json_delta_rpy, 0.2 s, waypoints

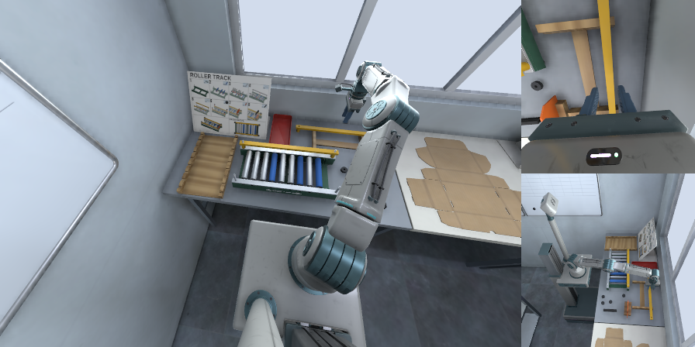R 742 -165 135, 0 0 -100, 100 -1 0, 35. Base. Camera -8 159 731, 52 7 -85, 14 -99 0

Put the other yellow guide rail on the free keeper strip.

{"arm": {"position": {"x": 3.6, "y": -3.5, "z": -7.1}, "rotation": {"roll": -0.2, "pitch": -0.2, "yaw": 0.0}}}
